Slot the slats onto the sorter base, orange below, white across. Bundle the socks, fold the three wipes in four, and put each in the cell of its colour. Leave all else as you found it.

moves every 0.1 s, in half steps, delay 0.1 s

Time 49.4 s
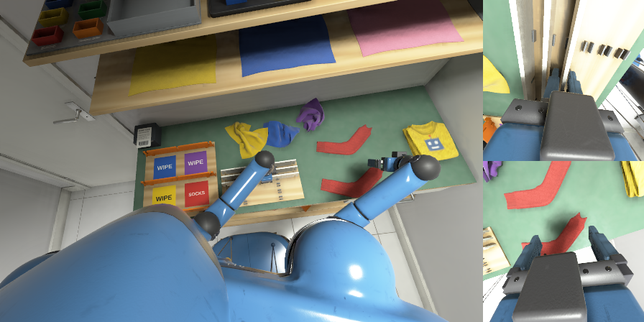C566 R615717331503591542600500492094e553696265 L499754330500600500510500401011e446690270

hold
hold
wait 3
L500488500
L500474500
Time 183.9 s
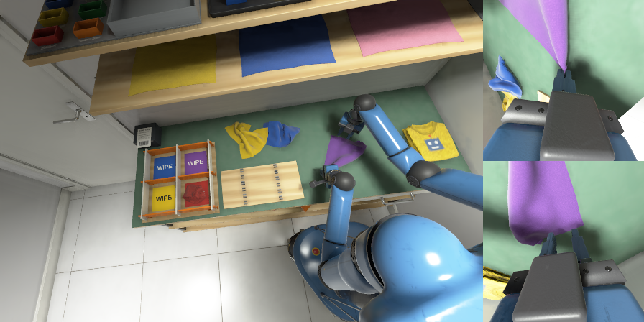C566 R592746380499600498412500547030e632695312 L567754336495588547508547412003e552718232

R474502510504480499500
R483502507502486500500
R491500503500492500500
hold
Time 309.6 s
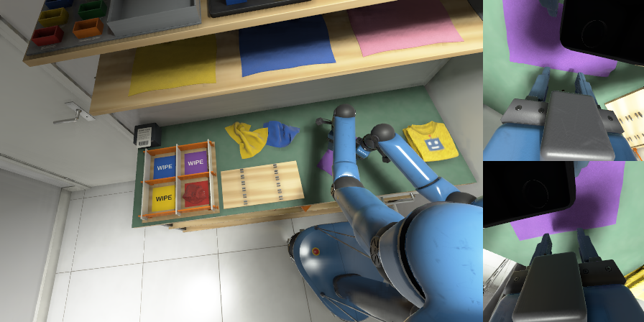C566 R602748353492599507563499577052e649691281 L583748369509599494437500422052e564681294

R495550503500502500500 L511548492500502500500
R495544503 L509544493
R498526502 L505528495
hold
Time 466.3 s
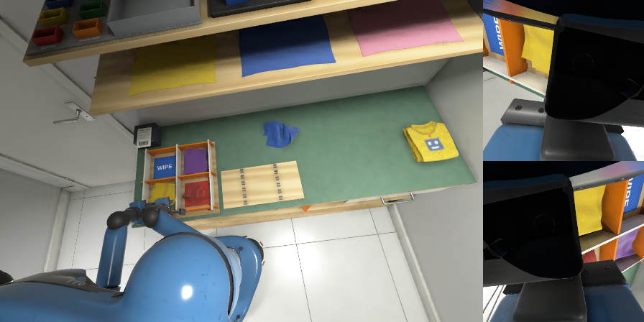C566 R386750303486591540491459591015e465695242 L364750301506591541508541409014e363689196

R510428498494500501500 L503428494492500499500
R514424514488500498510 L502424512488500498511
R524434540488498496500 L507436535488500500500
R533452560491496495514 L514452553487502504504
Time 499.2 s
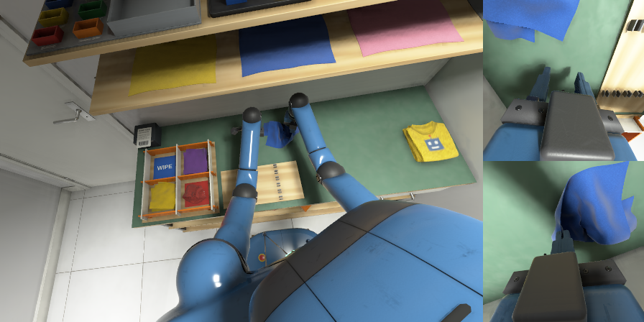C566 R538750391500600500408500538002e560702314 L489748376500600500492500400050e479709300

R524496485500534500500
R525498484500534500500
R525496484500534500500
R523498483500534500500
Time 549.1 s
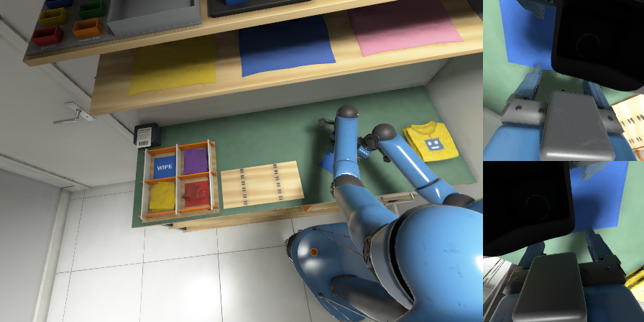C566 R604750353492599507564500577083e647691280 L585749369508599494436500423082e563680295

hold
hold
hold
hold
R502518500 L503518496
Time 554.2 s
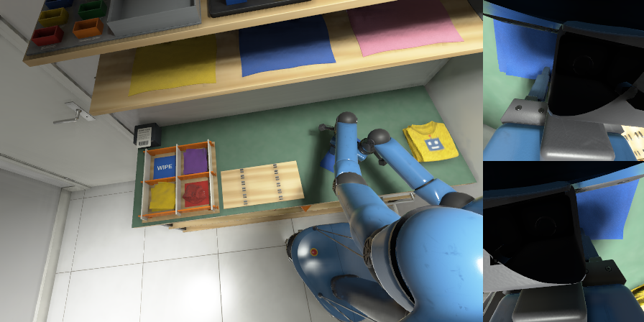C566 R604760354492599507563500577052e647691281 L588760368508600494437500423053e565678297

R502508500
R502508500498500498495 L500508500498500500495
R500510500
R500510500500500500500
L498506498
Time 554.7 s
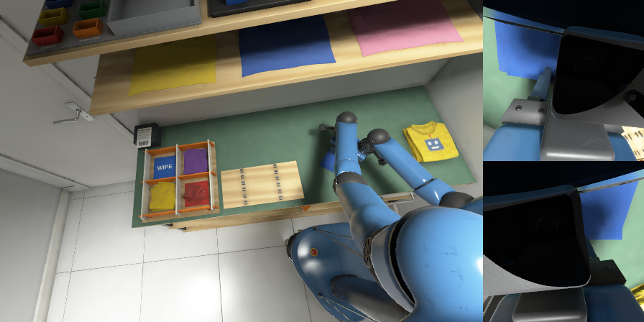C566 R604760354492599506563500577048e647690281 L588760368508600494437500423048e565678298

R502508500500500500495 L498508498500500498495
hold
L500508500498500500500
R500510500
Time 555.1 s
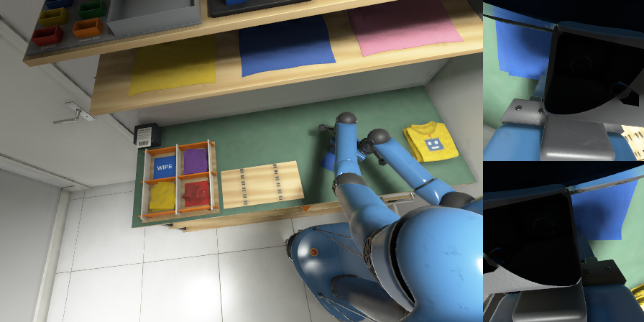C566 R604760354492599507563500577044e647690281 L587760368508599494437500423044e565678297

R500510500500500500495 L500508500500500500495
hold
hold
R502508500
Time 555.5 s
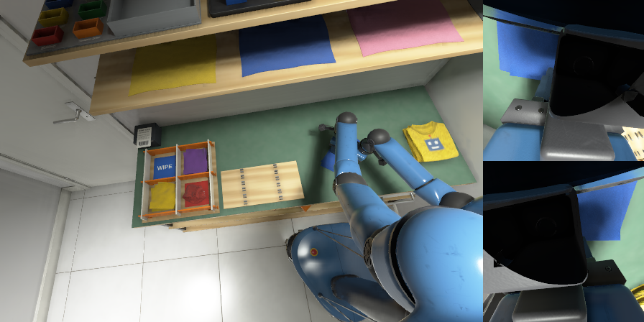C566 R604760354492599507563500577040e647690281 L587760368508600494437500423039e565678297

R502508500500500500494 L500508500498500500495
R502510500
hold
hold
R500510500498500500495 L498506498500500500495
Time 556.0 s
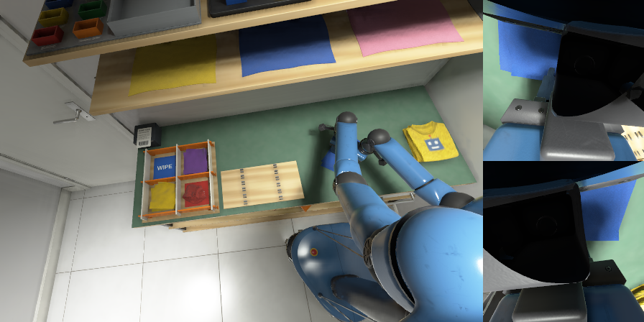C566 R604760354492599507563500578035e647691281 L588760368508599494437500422035e565678298

hold
L500508498
R500508498
R500508498500500500495 L500508498498500500495
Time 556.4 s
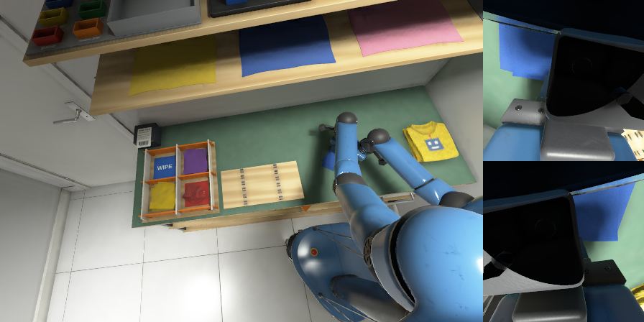C566 R604760354492599507563500578026e647690281 L587760368508600494437500422026e565679297

hold
R502510500
hold
R502510500500500500494 L500508500498500498495
hold
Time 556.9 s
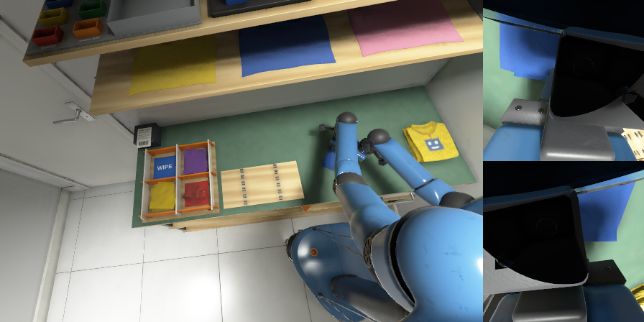C566 R604760354492599507563500578022e647690281 L588760368508599494437500422021e565678297

hold
hold
R502510500498500500494 L498508498500500500495
hold
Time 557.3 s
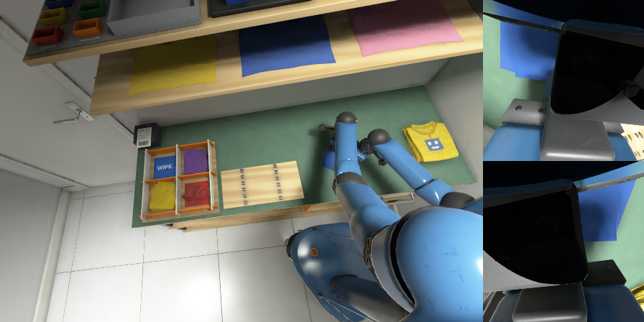C566 R604760354492599507563500578017e647690281 L587760368508599494437501422017e565679297

hold
L500508500
R502508498500500500492 L500506500498500500492
R502510498500500500492 L500508500498500500492
R500510498498500500494 L500508500
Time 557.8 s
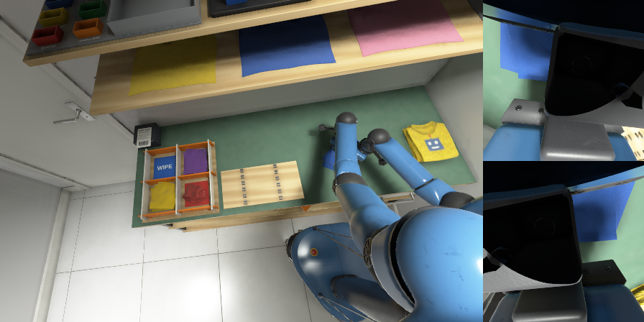C566 R604760354492599507563500578012e647691281 L587760368508599494437500422009e565678297

R500510498498500500494
R500510498498500500494 L500506500
R500510498
L500508500
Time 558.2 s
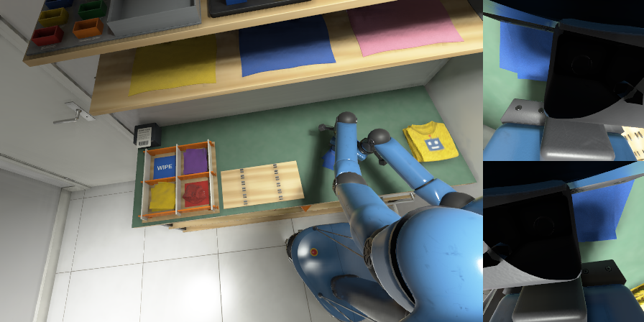C566 R604760354492599507563500578010e647691281 L587760368508599494437500422009e565678297

hold
R500510498
R500508498
hold
R500510498
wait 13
R500508498
hold
R500510498 L500506500
hold
L500508500
hold
hold
hold
hold
hold
hold
hold
hold
hold
hold
R500508498
hold
R500510498
hold
hold
hold
hold
hold
hold
hold
hold
R500508498 L500506500
hold
hold
R500504498 L500502500
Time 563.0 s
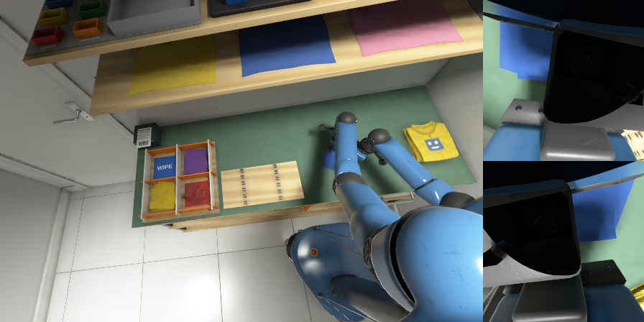C566 R604759354492599507563500578010e647691281 L587760368508599494437500422009e565678297

R500502498 L500500500
L500500500500500500495
R500504498
hold
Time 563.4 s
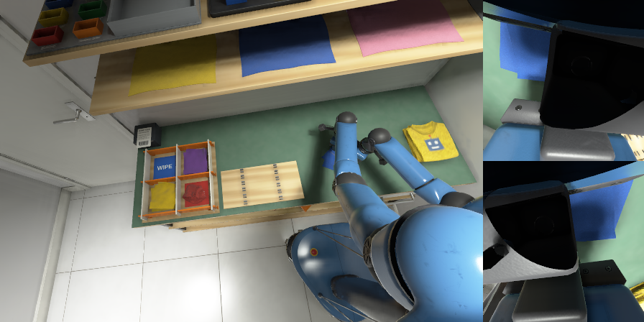C566 R604759354492599507563500578008e647691281 L588760367508599493437500422008e565679297

hold
hold
hold
hold
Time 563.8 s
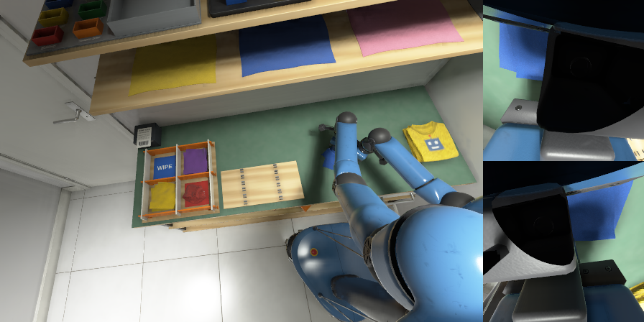C566 R604759354492599507563500578008e647691281 L588760367508599493437500422004e565679297

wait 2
L500502500
L500504500
L500506500
R498506498500500500506 L500506500500500500510
hold
L500504500
R500506500
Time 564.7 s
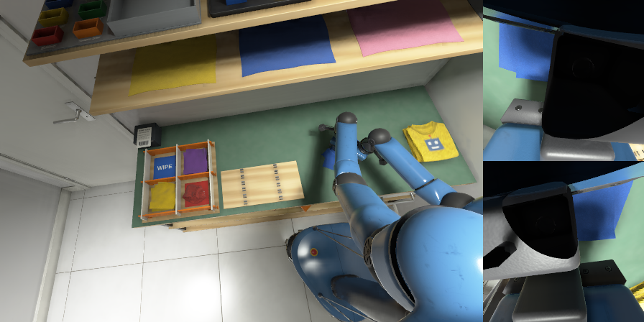C566 R604759354492599507563500578014e647691281 L588760367508599494437500422004e565679297

hold
R500502500
R500504500500500500512 L498504500500500500512
hold
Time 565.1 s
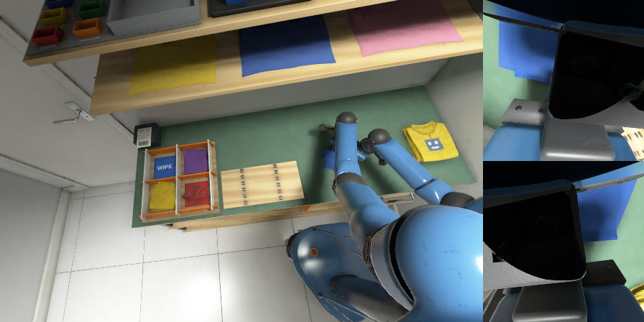C566 R604760354492599507563500578021e647691281 L588760368508599494437500422020e565679297

L500504498
R500504502
R500504502500500500512 L500506498498500500512
hold
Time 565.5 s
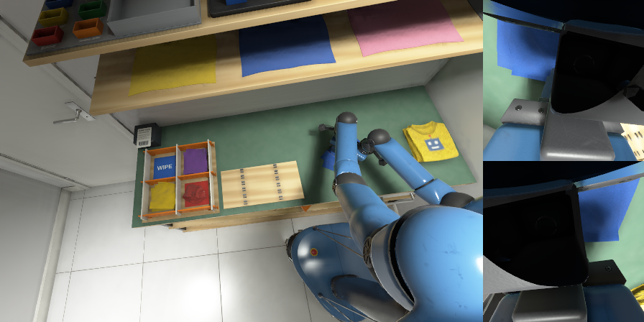C566 R604760354492599507563500578032e647691281 L588760368508599494437500422032e565678297

hold
R500506500
R500506500498500500512 L498506498500500500512
hold
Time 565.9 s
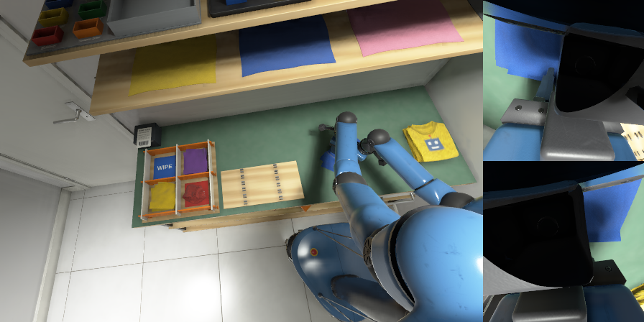C566 R604760354492599507563500578049e647690281 L588760368508599494437500422048e565678297

R502504502
L500506500
R502506502500500500512 L500504500498500500513
hold
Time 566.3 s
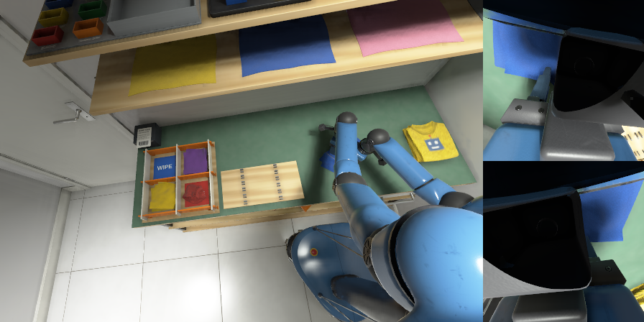C566 R604760354493599507563500577061e646690281 L588760368508599494437500422061e565678297

R502504500
hold
R500504500500500502512 L500506498500500500512
R500506500
L498504498
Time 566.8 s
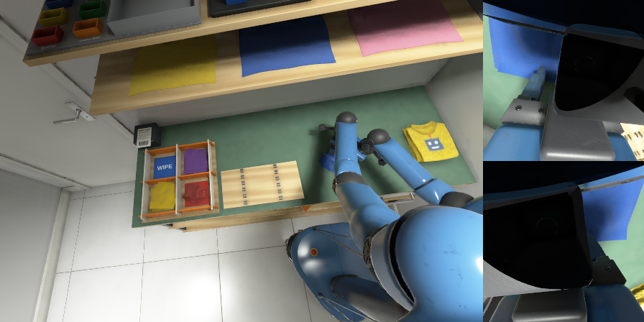C566 R604760354492599507563500577072e647691281 L588760368508599494437500422073e565678297

hold
R502504500498500500512 L500504498500500500512
hold
R502506502 L500506498
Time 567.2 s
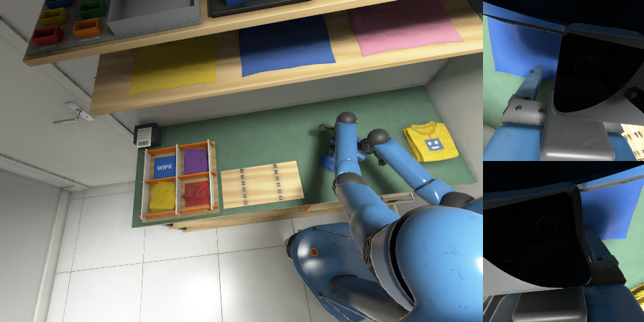C566 R604760354492600506563500577084e647691281 L588760368508600494437500422084e565679297

hold
R500504500
hold
hold
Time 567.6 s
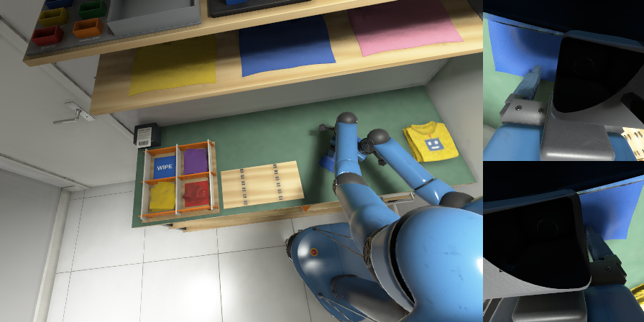C566 R604760354492600507563500577084e647690281 L588760368508600494437500422084e565678297

L498504498
hold
hold
R502484500 L500486498
R502468500 L500468498
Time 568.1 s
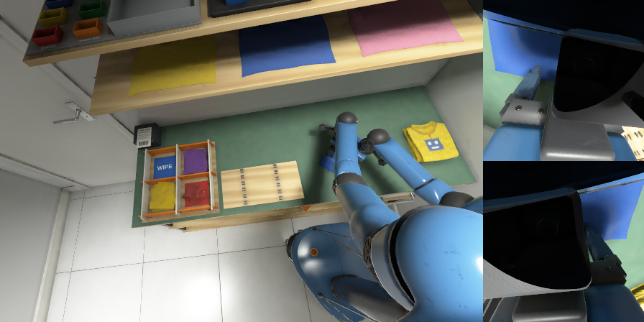C566 R604758354492600506563500577084e647691281 L588758367508600494437500422085e565679296

R500474502 L500474500
hold
hold
hold
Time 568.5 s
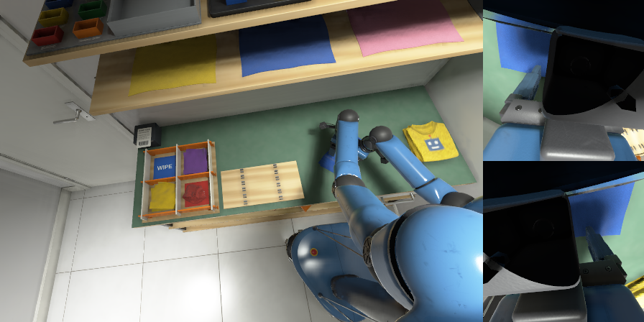C566 R604755354492600506563500577084e647691281 L587755367508599494437500422085e564680295

hold
R493506503502504500500 L495506505500504500500
R489514506502508500500 L492514511500508500500
R491520507500506500500 L492520511500508500500
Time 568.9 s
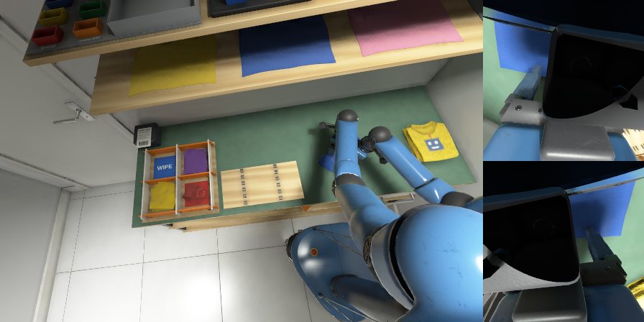C566 R603757355492599507566500576084e646690281 L587757369508599493435500424085e564678297

R495520505500504500500 L495520505
R498512500 L498512502
hold
hold
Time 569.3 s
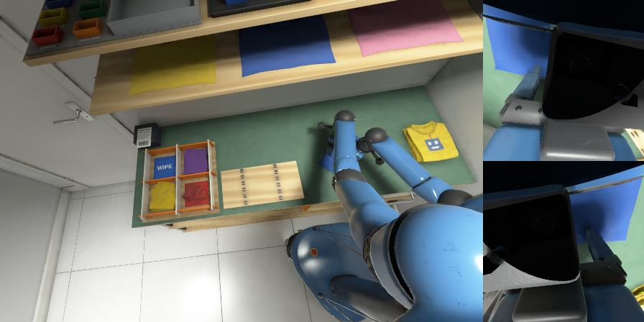C566 R602760355492599507567500574084e645690282 L586760369508599493433500426085e565677299

hold
hold
R500502500 L500502500
hold
R500504500 L500504498
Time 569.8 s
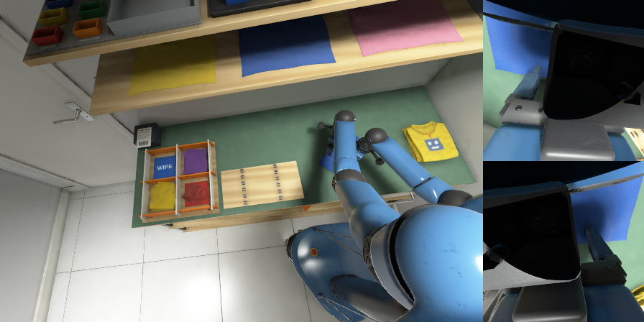C566 R602760355492599507567500574084e645690282 L586760369508599493433500426085e565677299

hold
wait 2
R500506500
R503506496 L503504496
R507506495 L505506493
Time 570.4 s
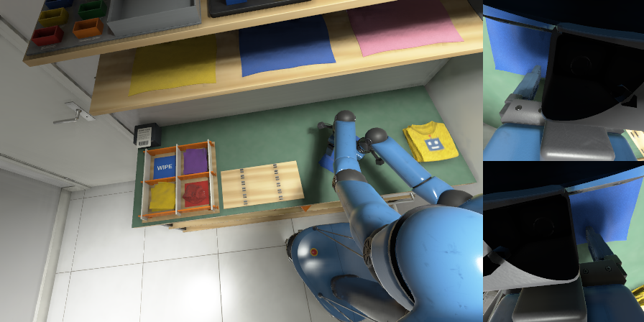C566 R602760355492599507567500574084e646690282 L586760369507600494433500425085e565677299

R509506491 L507504491
R512506490 L510504489
R512506490 L512504490
R512506490 L512504488
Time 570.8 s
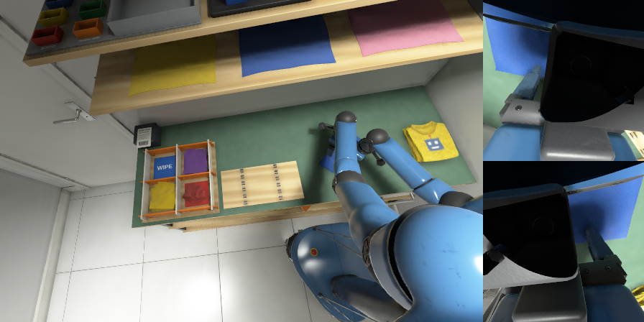C566 R603760354492599507567500574084e647691281 L587760368507600494433500425085e565678298

R512508490 L510504489
R512508490 L510504489
R512508490 L510504489
R512508490 L509504491
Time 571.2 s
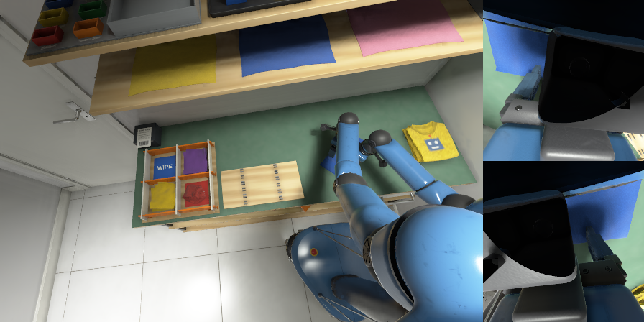C566 R605760353492599508567500574084e648691279 L589760366507600494433500426085e565679296

hold
L505506497
R505506495
L503504496
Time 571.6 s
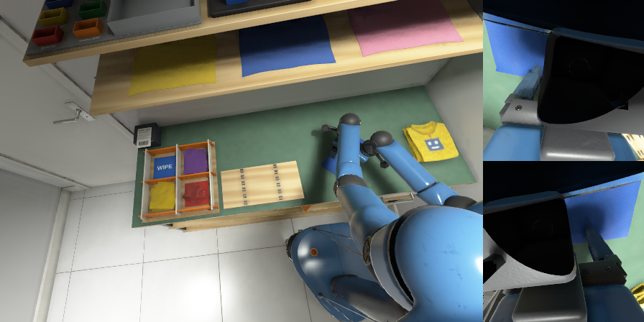C566 R606760352492599508567500574084e648692278 L590760366507600494433500425085e566679296

hold
hold
R503508496
L502506498
R503510496 L502508498
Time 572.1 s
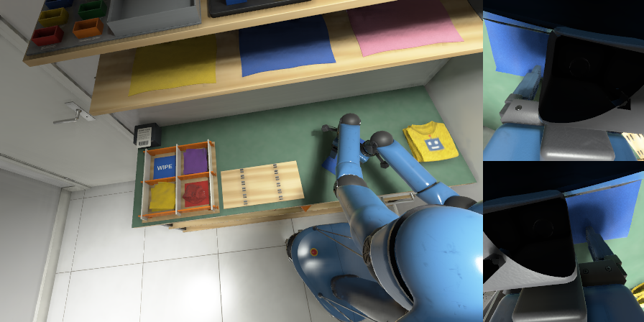C566 R606760352492599508567500574084e649692278 L590760366507600494433500426085e566679295

hold
R504512499498500498493 L502508498498500498492
hold
hold
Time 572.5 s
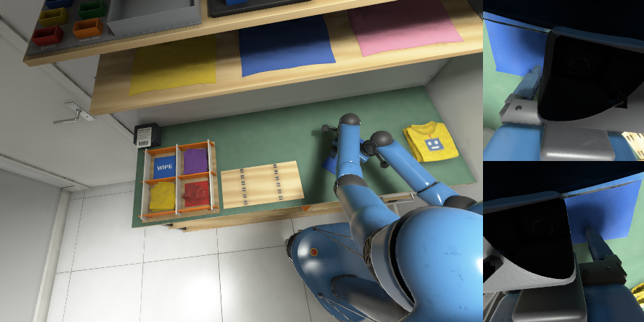C566 R606760352492599507567500574079e648691278 L590760366508599493433500426085e566679296

R503510496 L502510498
hold
hold
R502512498500500500494 L500508498500500500494
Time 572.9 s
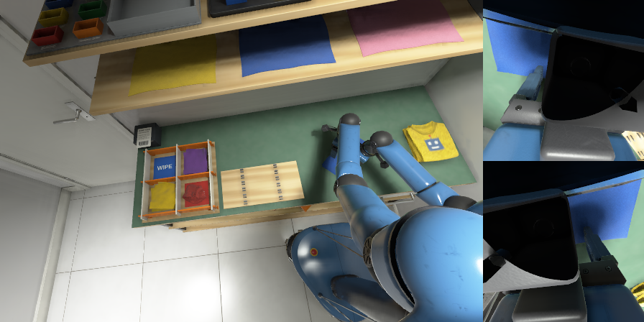C566 R606760352492599507567500574078e648691278 L590760366508599493433500425077e566679296

hold
R504510499500498500492 L502508498498500500493
hold
R502510498498500498494 L500510498500500498494
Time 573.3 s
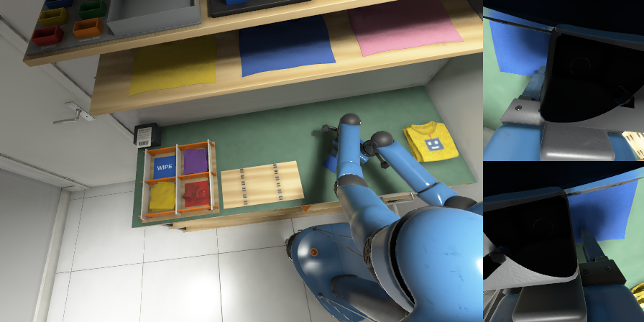C566 R606760352492599507567500574060e649692278 L590760366508600493433500426061e566679296

R502512498 L500510498
R502510500500500500493 L500510498498500500493
hold
R502512500500500500493 L502510500500500500493
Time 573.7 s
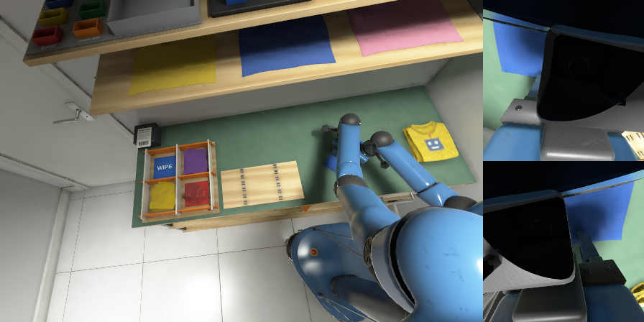C566 R606760352492599507567500574048e648691278 L590760365507600493433500426048e566679296

hold
R500510498
L500508500
R500502502 L500502502
L500502502500500500500
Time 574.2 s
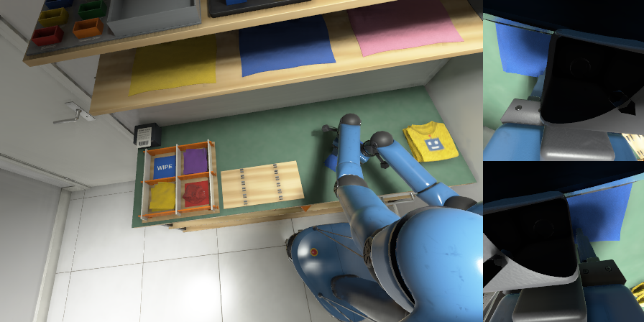C566 R606760352492599507567500574047e648692278 L590760366507600494433500426047e566679295

R500502502
hold
hold
R500502502
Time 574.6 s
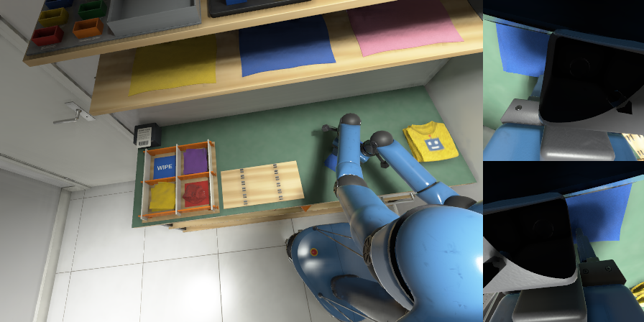C566 R606760352492599507567500574047e648692278 L590760366507600494433500426047e566680295

R500504502 L500506500
R500506502
R500508502 L500508500
hold
hold
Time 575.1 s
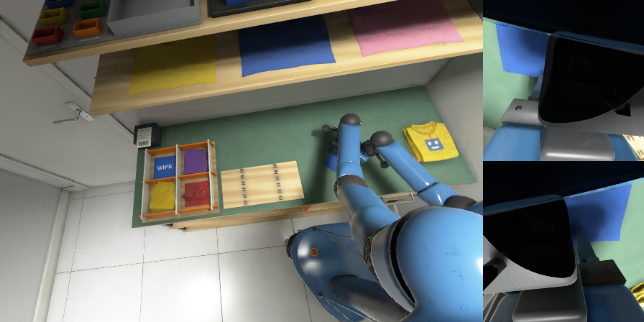C566 R606760352492599507567500574047e648691278 L590760366507600494433500426047e566679296

R500508502500500500495 L500510500500500500494
hold
R500506502500500500495
R500508502
L500508500
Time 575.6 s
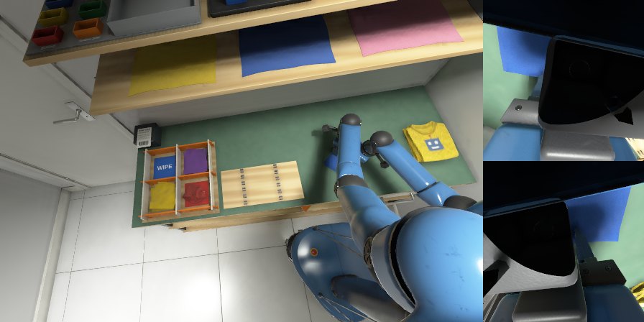C566 R606760352493599507567500574043e648691278 L590760366507600494433500426042e566679295

hold
R500508502500500502492 L500510500498500500494
hold
R500508500500500500494 L500508500500500500493
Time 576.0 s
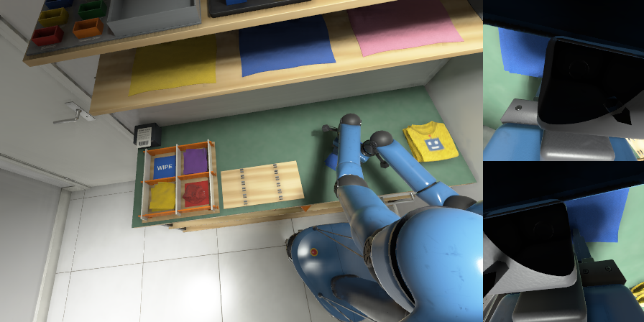C566 R606760352492599507567500574035e648691278 L590760366507600494433500426036e566679296

hold
L500510500
hold
R500508500500500500493 L500510500498500498493
